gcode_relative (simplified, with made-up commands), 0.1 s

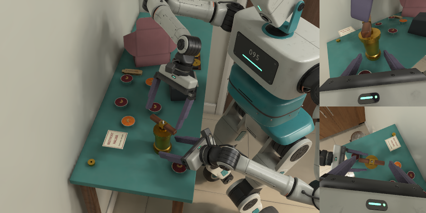R 464 -45 182, 41 14 -90, 31 -95 0, 128. L 454 -6 41, 32 -81 -50, -93 -37 0, 84. Base. Camera 859 624 1025, -34 -61 -72, -88 48 1

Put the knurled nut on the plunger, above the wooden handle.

T1 G91 G1 X15.3 Y-4.5 Z6.8 A0.0 B-0.1 C-0.5 S87.9
T2 G91 G1 X-5.2 Y12.8 Z17.5 A0.0 B-0.1 C-0.4 S46.4
